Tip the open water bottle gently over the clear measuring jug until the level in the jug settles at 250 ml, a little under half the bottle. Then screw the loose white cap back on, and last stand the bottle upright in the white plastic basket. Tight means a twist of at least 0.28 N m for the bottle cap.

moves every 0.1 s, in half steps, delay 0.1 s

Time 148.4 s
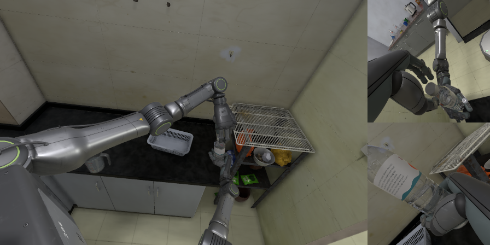C543 R564696410438515577576487564007t518537646i525562648m505562647r486559645l467606630e541663282 L561648399521598501478504598043t518474648i528414649m507414649r488452577l474453569e484610377

L496498498490452501500r500500502l501500502
L496498498486434500500
L496498498484420500500r500500501
L497498496480406498500
L497498496478398497500
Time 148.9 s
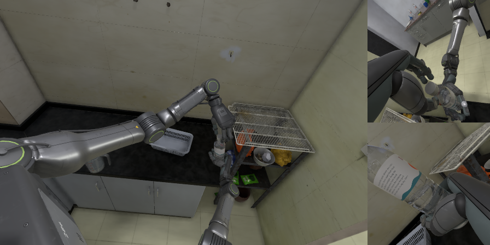C543 R564696410438515577576487564007t518537646i525562648m505562647r486559645l467606630e541663282 L561648399520598502446510583042t518474648i528414649m507414649r488452579l475453571e477623378

L497498496476390497500
L497498496476386497500
L499498494476382497500
L499498494474380497500
L501498494474378497500
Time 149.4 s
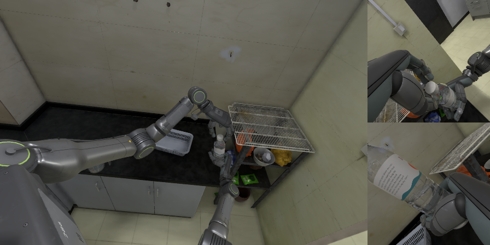C543 R564696410438515577576487564007t518537646i525562648m505562647r486559645l467606630e541663282 L561648399520598502403519516042t518474648i528414649m507414649r488452579l475453571e466648372

L500496496474376497500
L500496496474372499500
L500496498476372499500
L498498498476370499500
L498498496476368501500
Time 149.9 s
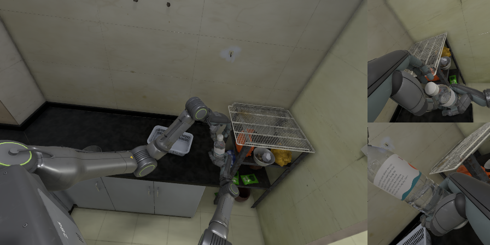C543 R564696410438515577576487564007t518537646i525562648m505562647r486559645l467606630e541663282 L561648399521598500419517444042t518474648i528414649m507414649r488452579l475453571e471656359

L498496496476366501500
L499496494476370501500
L499496496478382501500
L499496496484406502500
L499498496488430503500
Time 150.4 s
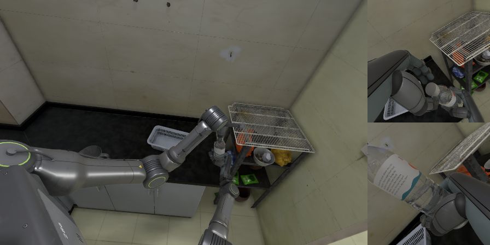C543 R564696410438515577576487564007t518537646i525562648m505562647r486559645l467606630e541663282 L561648399522598501494502400042t518474648i528414649m507414649r488452579l475453571e487650344

L499498496494458503500
hold
hold
hold
hold
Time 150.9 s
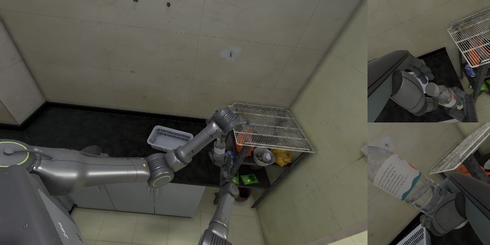C543 R564696410438515577576487564007t518537646i525562648m505562647r486559645l467606630e541663282 L561648399521598502512499401042t518474648i528414649m507414649r488452579l475453571e490646343

hold
hold
L498500500
L498502500
hold
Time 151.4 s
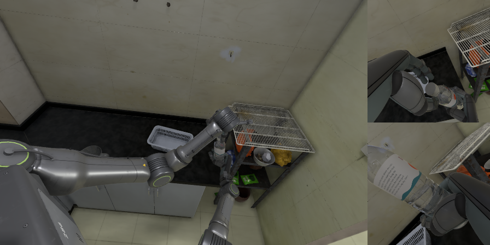C543 R564696410438515577576487564007t518537646i525562648m505562647r486559645l467606630e541663282 L561648399520598502512499401042t518474648i528414649m507414649r488452579l475453571e490646343

hold
hold
hold
L498500498
Lt500497500i500503500m501503500
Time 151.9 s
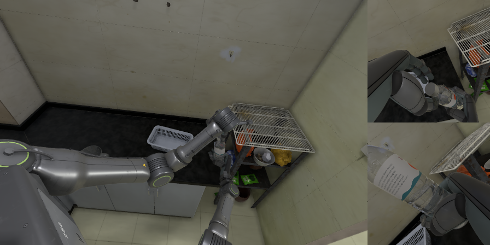C543 R564696410438515577576487564007t518537646i525562648m505562647r486559645l467606630e541663282 L561648399520598501512499401042t518474648i528414649m507414649r488452579l475453571e490646343

Lt500496500i500504500m501504500
Lt500496500i500504500
Lt500496500i500504500m500504500
Lt500497500i500504500m500504500
Lt500497500i500504500m500504500
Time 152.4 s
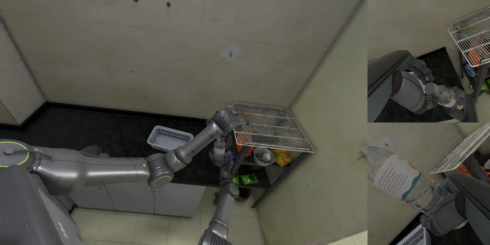C543 R564696410438515577576487564007t518537646i525562648m505562647r486559645l467606630e541663282 L562649399520598501512499401032t518469648i528420649m508419649r488452579l475453571e490646343

Lt500497500i500504500m500504500
Lt500496500i500504500m500504500
Lt500496500i500504500m500504500
Lt500501500i500505500m500501500
Lt501486496i499506498m499506498r500500498l500500498
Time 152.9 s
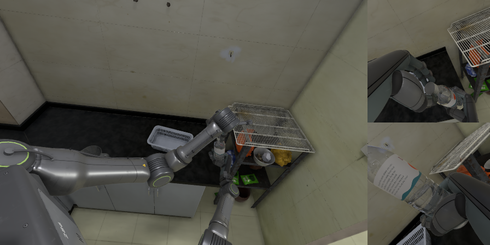C543 R564696410438515577576487564007t518537646i525562648m505562647r486559645l467606630e541663282 L562649399520598501512499401025t518467648i529425649m508424649r488452579l475453571e490646343

L496500498500502500500t503471490i498512496m499512495r500500496l500500497
L496500498502510500500t505459483i497517493m499517492l501500497
L496498498504522500500i497518493m499517492r500500496l501499497
L498498498508544499500i496520493m499519492r500500497l501499497
L498498498514566500500t504462484r500500497l501499497
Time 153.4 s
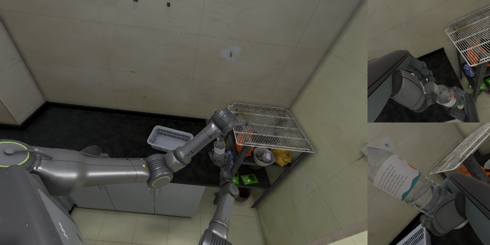C543 R564696410438515577576487564007t518537646i525562648m505562647r486559645l467606630e541663282 L561649399520598501506500400021t518464647i529426649m507425648r488452574l475453567e489647343

L498498500518584500500r500499497l500499497
L496498498520596500500
L496498498520602500500i497520492r500499497l500500497
L496498498520604498500
L496498498520606498500r500499497l500499497
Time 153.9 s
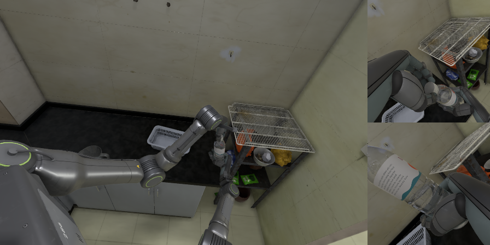C543 R564696410438515577576487564007t518537646i525562648m505562647r486559645l467606630e541663282 L562649399519598502446512417021t518464647i528426649m507426649r488451569l475452563e479656349

L496498498520606498500
L496498498520606498500
L496498498520606498500r499498499
L496496498520608498500
L496496500520608498500
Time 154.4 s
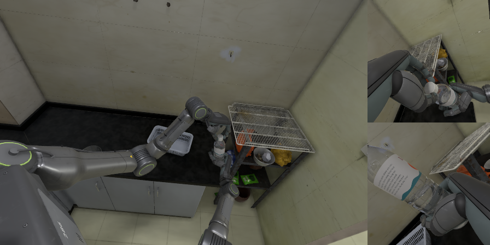C543 R564696410438515577576487564007t518537646i525562648m505562647r486559645l467606630e541663282 L562649399520598502406520473021t518464647i528426649m507426649r488449567l474450561e469655363

L496496500520608498500
L496496500518606498500
L496496500518602498500
L496496498516596500500
L498496498514580500500
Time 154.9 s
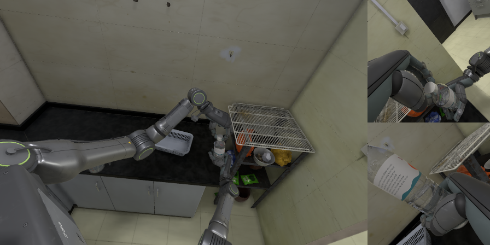C543 R564696410438515577576487563007t518537646i525562648m505562647r486559645l467606630e541663282 L561649399521598502408519536021t518464647i528426649m507426649r488449567l474450561e467646373

L498494496510562499500
L498496498508540499500
Lt501462484m500517492r500500499
L496496498
hold
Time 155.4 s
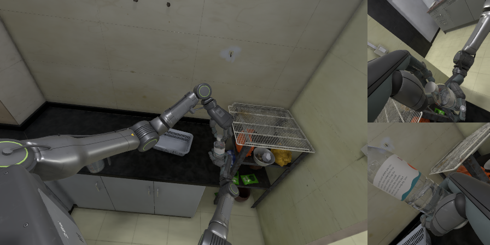C543 R564696410439515577576486563007t518537646i525562648m505562647r486559645l467606630e541664282 L561649399521598501426515565021t521464648i528425649m507427648r488449567l474450561e471636377

hold
Lt498461483m499516492
hold
hold
L498496496t497462483
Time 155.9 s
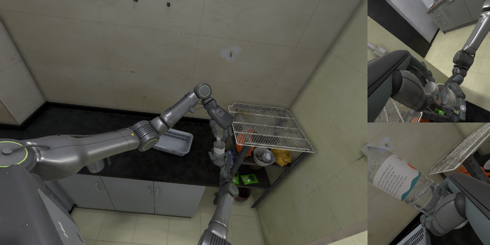C543 R564696410439515578576486563007t518537646i525561648m505562647r486559645l467606630e541664282 L561649399521598501426515565020t521464648i528425649m507427648r488449567l474450560e471636377

L498494496
hold
L498494496
hold
hold
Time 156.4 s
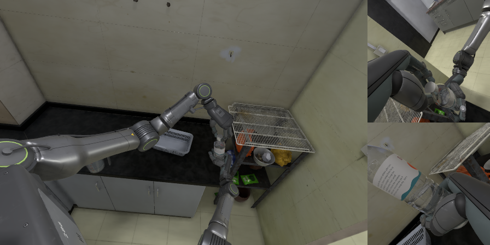C543 R564696410439516578576486563007t519537646i525561648m505562647r486559645l467606630e541664282 L561649399521598501426515565020t520464647i528425649m507427649r488449567l474450560e471636377

L498494496502510500500t497462484
L498494496504518500500
L498494496506534501500
L498496496508546501500
L498496498510546501500t496462484
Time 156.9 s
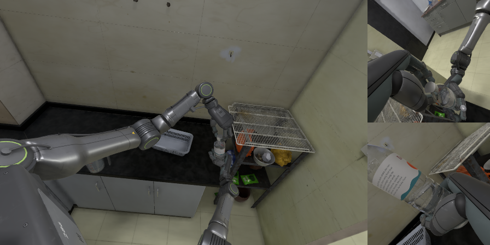C543 R564696410439516578577487563005t520538646i525560647m505562647r486559645l467606630e541664282 L562649399521598501435513575021t520464648i528425649m507427649r488449567l474450560e473631378

Rt500508499i499496499r500499499 L496496498508540501500
L497496496506526501500
Lt495462484
hold
hold
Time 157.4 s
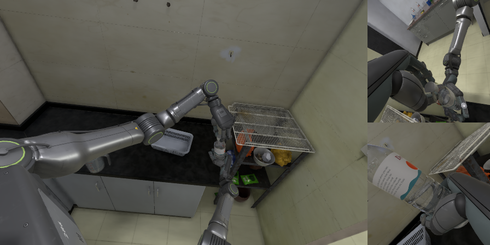C543 R564696410439516578577486563006t519538646i525562648m505562647r486558644l467606630e541664282 L562649399521598501448510585020t521464648i528425649m506427648r488449567l474450560e476625378

Lt493462483
hold
hold
hold
Lt492463483
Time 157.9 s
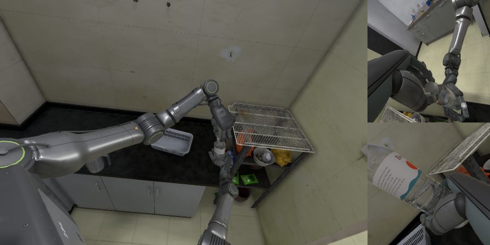C543 R564696410439516578577486563006t519538646i525562648m505562647r486558644l467606630e541664282 L562649399521598501448510585020t521464648i528425649m506427648r488449567l474450560e477625378

hold
Rt499507498r500499499
hold
hold
Lt491463484
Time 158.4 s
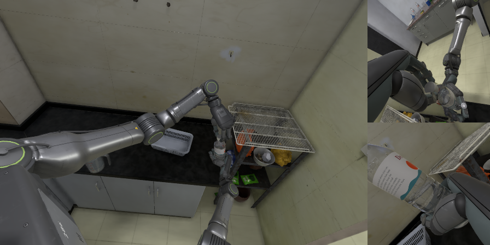C543 R564696410439515578577487563005t519539646i525562648m505562647r486557643l467606630e541664282 L562649399521598501448510585020t520464648i528425649m506427649r488449567l474450560e477625378

hold
hold
hold
hold
hold
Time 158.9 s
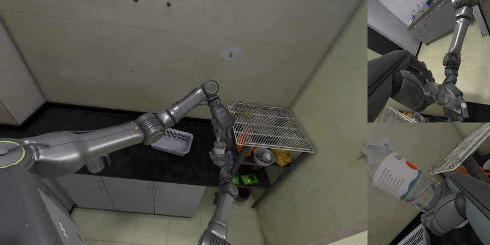C543 R564696410439516578577487563005t518539646i525562648m505562647r486557643l467606630e541664282 L562649399521598501448510585021t519464648i528425649m506427649r488449567l474450560e477625378

hold
Lt490463483
hold
hold
Rt499505499r500501501
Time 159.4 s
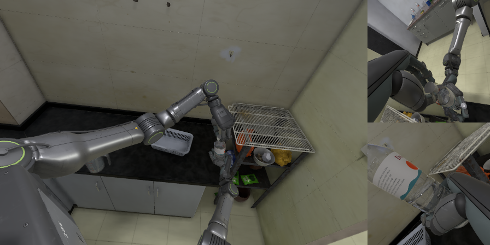C543 R564696410439516578577487563005t518539646i525562648m505562647r486557643l467606630e541664282 L562649399521598501448510585021t518464648i528425649m506426649r488449567l474450560e476625378

hold
hold
hold
hold
hold
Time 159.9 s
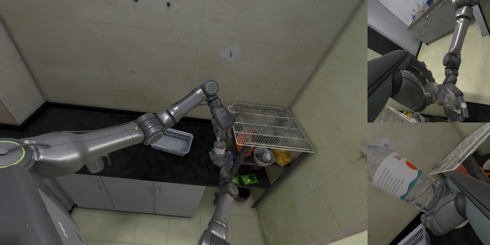C543 R564696410439516578577487563005t518539646i525562648m505562647r486559644l467606630e541664282 L562649399521598501448510585021t518464647i528425649m506426649r488449567l474450560e476625378

hold
hold
hold
hold
hold
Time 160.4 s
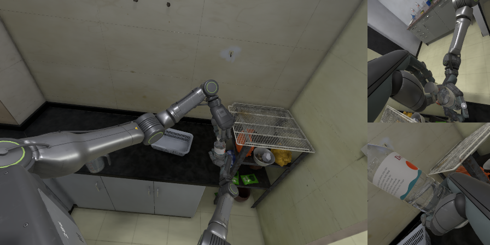C543 R564696410439515578577487563005t518539646i525562648m505562647r486559644l467606630e541664282 L562649399521598501448510585021t518464647i528425649m506426649r488449567l474450560e476625378

hold
hold
hold
hold
hold
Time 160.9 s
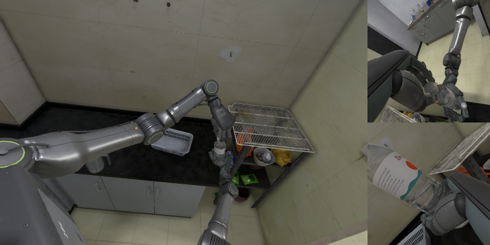C543 R564696410439515578577487563005t518539646i525562648m505562647r486559644l467606630e541664282 L562649399521598501448510585021t518464647i528425649m506426649r488449567l474450560e476625378

hold
hold
hold
hold
hold
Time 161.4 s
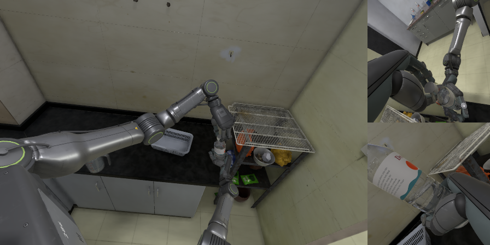C543 R564696410439516578577487563005t518539646i525562648m505562647r486559644l467606630e541664282 L562649399521598501448510585021t518464647i528425649m506426649r488449567l474450560e476625378

hold
Rt500503500i500497499
Rt499500500i500501500
Rt500499500m500501500r500501500l500501500
hold
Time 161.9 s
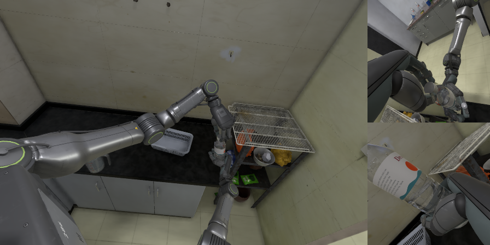C543 R564696410439515578577487563010t517535646i525565649m505562647r486559644l467607630e541664282 L562649399521598501448510585020t510463647i527427648m507424649r488449567l474450560e477625378

Rt500501499i500499499m500502500r500502500l500502499 Lt500465486i498517494m500521491
Ri500500499m500502500r500502500 Lt506466487m500522490
Rt500498500i500504500m500506501r500505500l500503499
Rt500491501i500513500m500513501r500507500l500507497 Lt510465487i498513495
Rt500484502i500520500m500515501r499522503l500512495 Lt512465486
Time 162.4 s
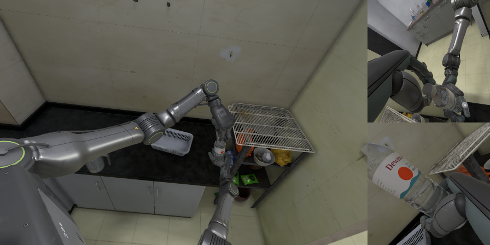C543 R564696410439516577576487563020t518531646i525570648m505569648r486563644l467608629e541664282 L562649399521598501449510585017t502462645i528432647m511424649r488449567l474450560e477625378

Rt501479501i500525499m500516500r499524501l500509496 Lt516465487
Rt501477501i500517501m500517501r499520501l500513494 Lt518465487
Rt501478499i500511501m500517501r500516499
Rt500480498i500507501m500515501 Lt519464486
Rt500483497i500508500m500513500r500514499l500503498
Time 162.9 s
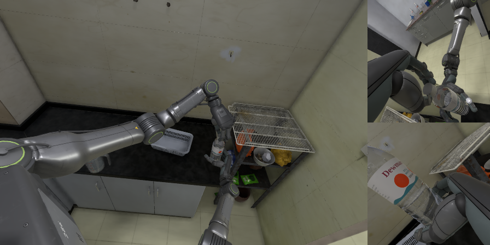C543 R564696410438516577576487564079t519499647i525596649m505595649r485593645l467622623e541663282 L561649399521598501449510586018t507463646i529430648m511424649r488449567l474450560e477625378

Rt500485498i500510500m500511500r500514499 Lt517463485m495522489
Rt501492500i500511500m500511500r500515500 Lt515463485i496515494
Rt501495500i500510500m500510500r500512500
Rt500500501i500507500r500507500 Li496519493
Rt499502501l499504498
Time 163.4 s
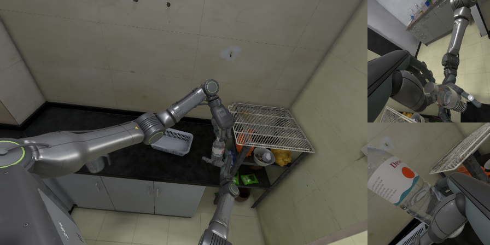C543 R564696410438516577576487564109t519484646i525611649m505611649r485612645l468619624e541663282 L561649399521598501449510586020t520464648i529426649m505427648r488449567l474450560e477624378

Rt499506502 Lt504462484i496521492m501517492
R501496492t499507502
R506494485t499507502 Lt500469488i496518493m501514493r500499499
R515492474t500505501 Lt499474491i497516495m500512495
R527490459t500504501 Li498516494
